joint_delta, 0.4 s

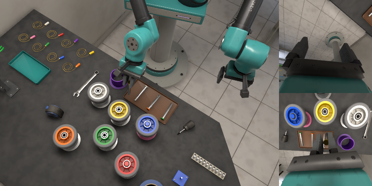R joints -23 47 94 -61 37 78, 750 -29 184, 46 -8 -88, -17 -99 0, 18. L joints 3 32 93 -24 57 11, 641 374 199, 0 0 -100, 0 -100 0, 94. Camera 1170 122 1032, -41 -10 -91, -26 97 1

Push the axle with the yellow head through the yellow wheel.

R504485486478477455499
